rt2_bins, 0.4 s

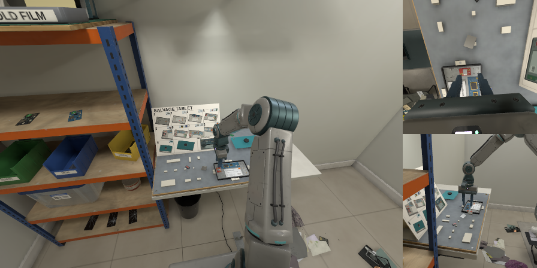R 595 -53 69, 0 0 -100, 100 0 0, 37. Base. Camera 21 137 733, 78 -12 -61, -16 -99 0

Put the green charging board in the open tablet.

0 133 128 128 128 128 128 170 128 128 128
